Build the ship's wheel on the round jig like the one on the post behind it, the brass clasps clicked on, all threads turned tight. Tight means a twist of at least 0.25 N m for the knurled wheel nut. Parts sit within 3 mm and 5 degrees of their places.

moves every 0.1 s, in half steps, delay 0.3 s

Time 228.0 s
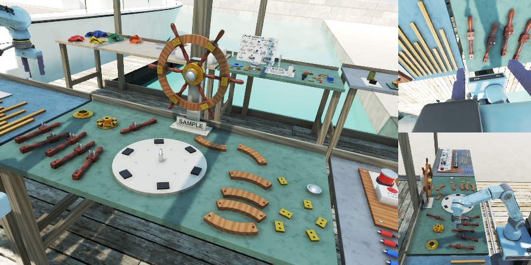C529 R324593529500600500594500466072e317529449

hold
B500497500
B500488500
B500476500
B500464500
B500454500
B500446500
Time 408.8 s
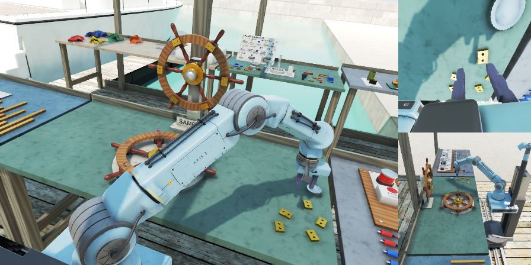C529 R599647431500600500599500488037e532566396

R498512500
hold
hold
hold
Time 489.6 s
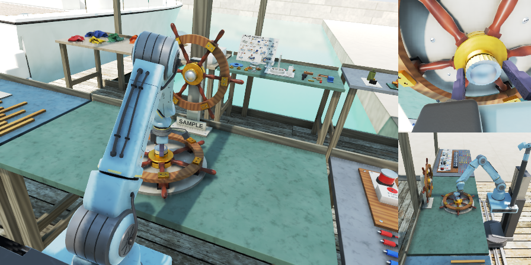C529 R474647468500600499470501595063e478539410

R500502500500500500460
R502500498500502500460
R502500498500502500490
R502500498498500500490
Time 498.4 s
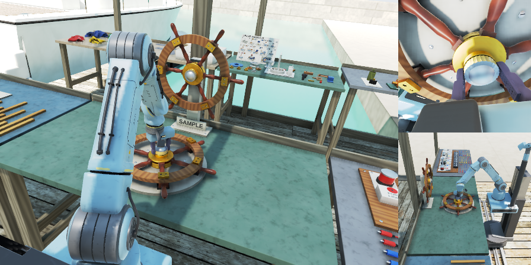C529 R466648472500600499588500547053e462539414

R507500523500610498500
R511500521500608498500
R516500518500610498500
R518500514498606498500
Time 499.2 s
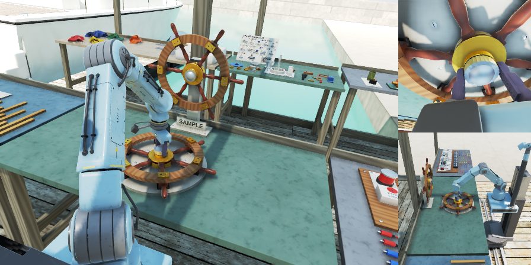C529 R469648481499600500540500408053e445547421

R523498491498610498500
R521498487498610498500
R516498484498608498500
R514498482500608500500
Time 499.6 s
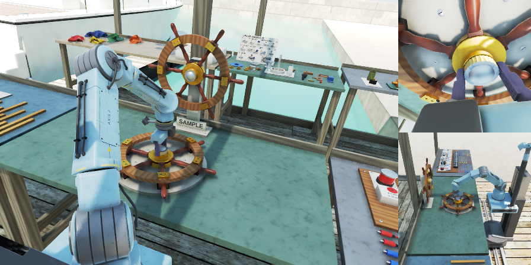C529 R475648480500600500460500408053e438552423

R509498479500610500500
R505498477500610500500
R499498478500610500500e448538505
R495496478500600498500
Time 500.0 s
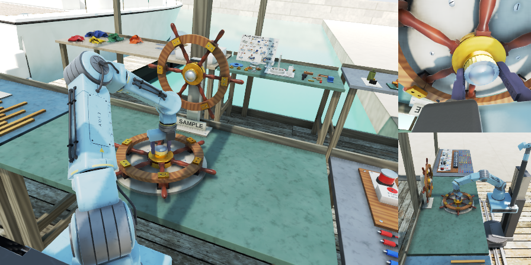C529 R478648477500600499406500466053e430558425

R497496488500564498500
hold
R500496500
hold
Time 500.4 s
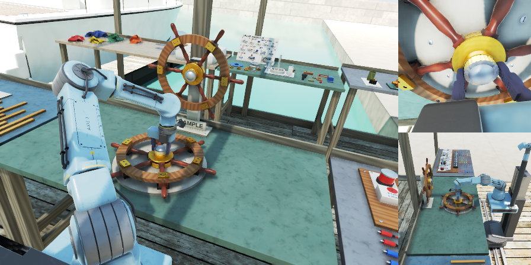C529 R478648472499600499408500540052e420565426

R500496502502500498510
hold
hold
hold
R500502500498492500500
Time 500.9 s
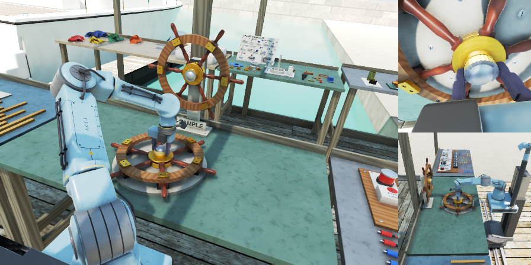C529 R478648471500600499410500544053e418566426

R505502509498452500500
R510502519498410500500
R507502525498390500500
R499502526500388502500
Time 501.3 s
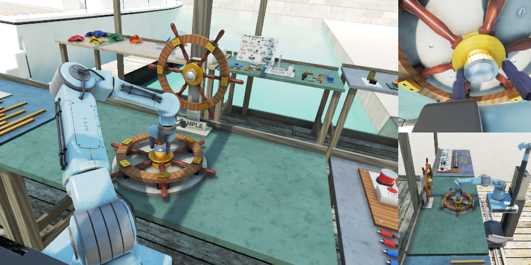C529 R478648472500600500410501544063e418566426

R491502525500390502500
R487500524500388500500
R480500521500388500500
R476500515498390500500
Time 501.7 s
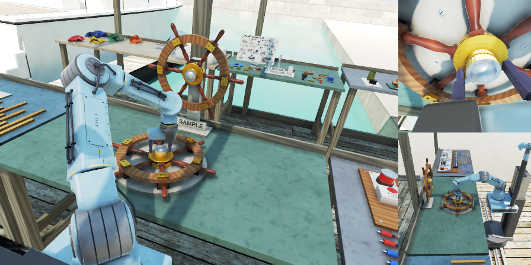C529 R479648477500600499404500470063e429559426

R475500507498390500500
R474500503500398502460
R484500500500438502460
R494500499500476500460
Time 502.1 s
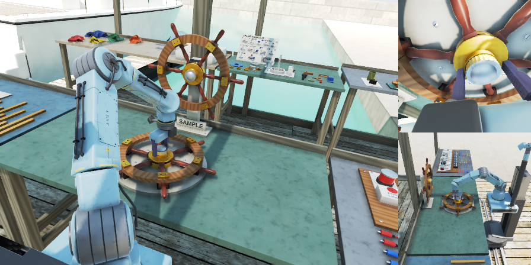C529 R475648481500600499459499409063e437554424

R500500502500496498460
R502500504500502500490
R502500504500502500490
R502500504500508500490
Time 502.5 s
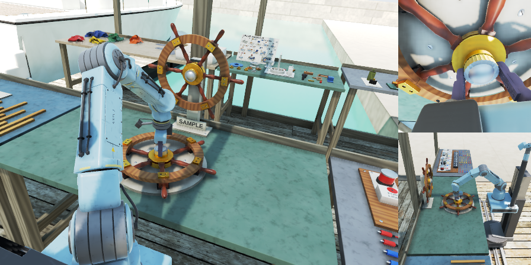C529 R471648481500600499508499400053e441550422

R512500502500542500500e481512506
R520500499500580500500
R524500495500598498500
R523500491500602498500
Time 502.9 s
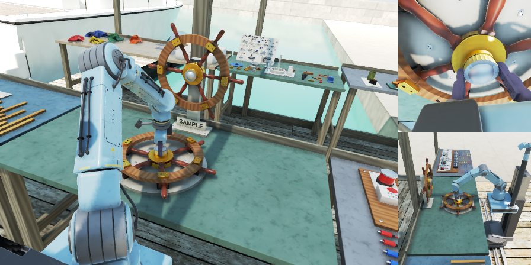C529 R471648481500600499506499400052e441550422

R521498487500602498500
R518498484500600498500
R514498480500600498500
R509498479502600498500
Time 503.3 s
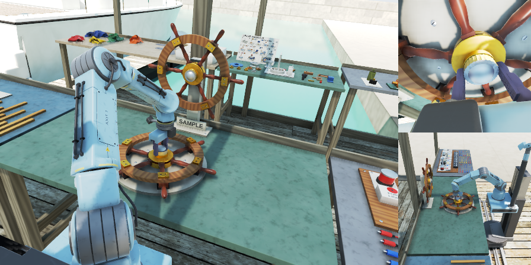C529 R475648480500600499444499417052e435554425

R505498477502598498500
R501498478500600498500
R497498478500598498500
R494498481500590498500e452540502
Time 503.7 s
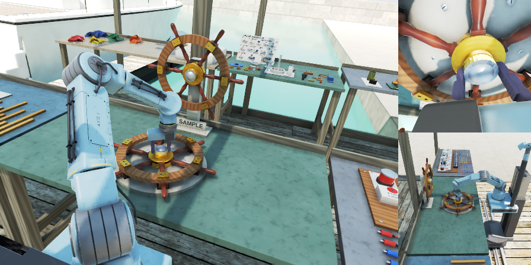C529 R478648476500600499403499478052e427559426

R495498489500556498500
hold
R500498498
hold
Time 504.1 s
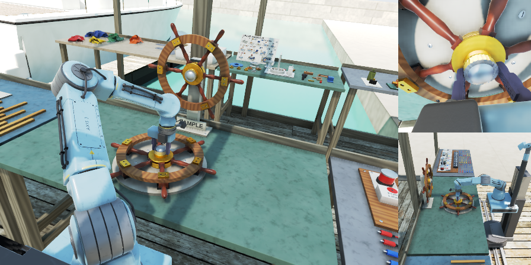C529 R478648471500600499413500549051e418567426

R500498498500500500511
hold
hold
hold
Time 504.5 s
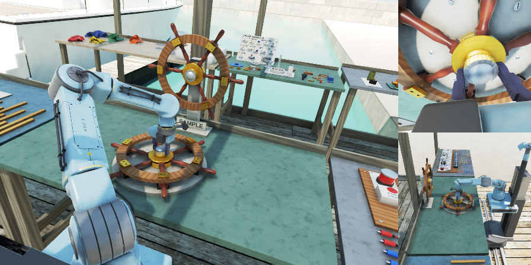C529 R477648471500600499417500556051e417568426

R502500502500496498500
R506500503500480498500
R509500505500464500500
R509500507498456502500
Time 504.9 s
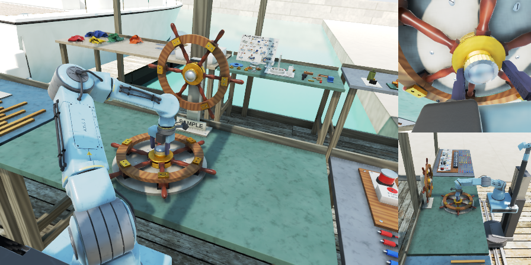C529 R477648471500600499417500555063e417568426

R505500509498454500500
R500500512500454500500
R498500512500458500460
R499500508500474500460
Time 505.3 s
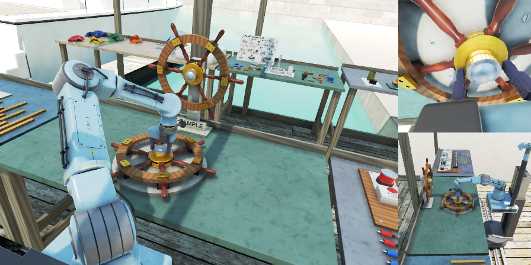C529 R479648472500600499405500531063e420565426

R500500502500490500460
R502500500500500500460
R502500498500502500490
R502500500500502500490
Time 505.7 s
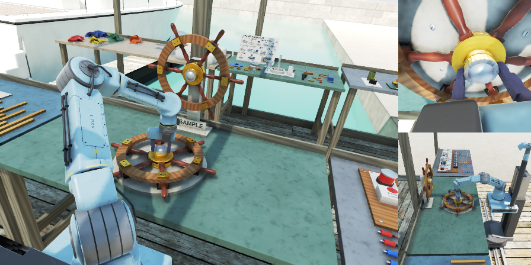C529 R478648474500600499400500506052e424562426

R502500498500508500490
R501500490500540500500
R498500484500570500500
R496498486500554500500
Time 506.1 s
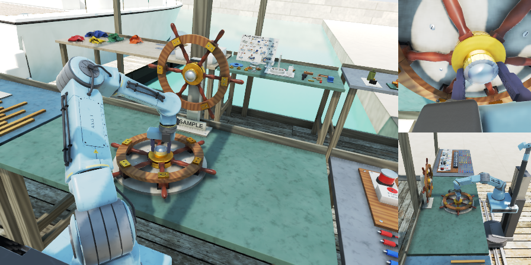C529 R478648474500600499400500506051e424562426

hold
hold
hold
R500498498500508500510
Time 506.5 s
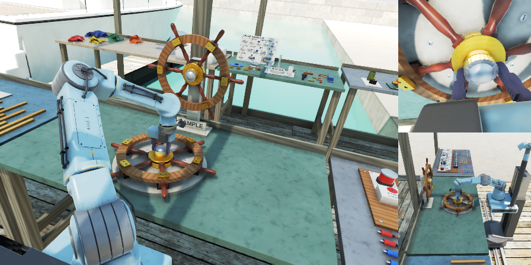C529 R478648472500600499407500537052e420565426

hold
hold
hold
hold
hold
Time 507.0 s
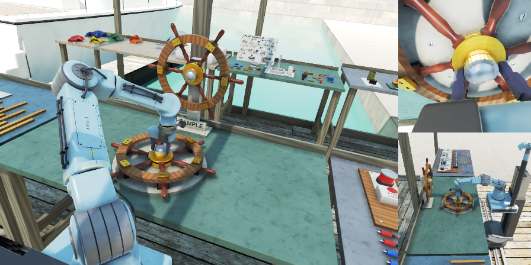C529 R478648472500600499408500539061e420565426

R502498500
R504490498500500500510
R504468498
R502444498
